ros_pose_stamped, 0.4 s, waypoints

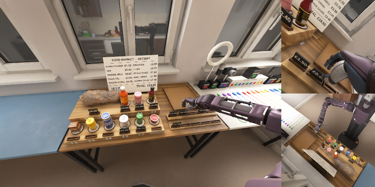R 518 -376 115, 7 0 -100, 100 -1 7, 22, tips 13 22 105, 20 57 106, 6 56 106, -9 34 56, -18 33 50. Base. Head -8 40. Camera 135 -15 614, 75 -10 -65, -13 -99 0
pose: {position: {x: 0.5183, y: -0.3763, z: 0.1146}, orientation: {x: 0.709, y: 0.705, z: 0.024, w: 0.023}}
gripper: {position: 0.0216}
thumb: {thumb_x: 0.0126, thumb_y: 0.0221, thumb_z: 0.1048}
index: {index_x: 0.0200, index_y: 0.0567, index_z: 0.1059}
middle: {middle_x: 0.0056, middle_y: 0.0559, middle_z: 0.1056}
ring: {ring_x: -0.0086, ring_y: 0.0338, ring_z: 0.0557}
little: {little_x: -0.0176, little_y: 0.0331, little_z: 0.0501}
base: {forward: 0.0000, left: 0.0000, turn_left: 0.000}
head: {pan: -0.131, tilt: 0.706}

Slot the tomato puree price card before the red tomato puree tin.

pose: {position: {x: 0.5188, y: -0.3751, z: 0.1081}, orientation: {x: 0.709, y: 0.704, z: 0.024, w: 0.024}}
gripper: {position: 0.0219}
thumb: {thumb_x: 0.0126, thumb_y: 0.0214, thumb_z: 0.1048}
index: {index_x: 0.0199, index_y: 0.0570, index_z: 0.1059}
middle: {middle_x: 0.0056, middle_y: 0.0560, middle_z: 0.1056}
ring: {ring_x: -0.0087, ring_y: 0.0338, ring_z: 0.0551}
little: {little_x: -0.0178, little_y: 0.0332, little_z: 0.0499}
base: {forward: 0.0001, left: 0.0000, turn_left: 0.000}
